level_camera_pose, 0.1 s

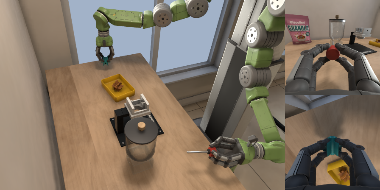R -185 719 1119, 0 100 0, 99 0 15, 12, tips 18 -14 146, 18 14 147, -18 14 146, -18 -14 146. L 291 689 471, -100 0 -6, -6 0 100, 10, tips 20 13 145, 18 -13 146, -18 -10 145, -18 12 145. Base. Camera 1559, 3 66 75, 100 -5 0
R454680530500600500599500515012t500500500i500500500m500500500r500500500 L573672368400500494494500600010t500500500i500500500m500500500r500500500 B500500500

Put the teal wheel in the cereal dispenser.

R455673519500600500600500503000t500513494i500479490m500482492r500518492 L573672368400500494494500600000t498483492i500528485m500525486r500474486
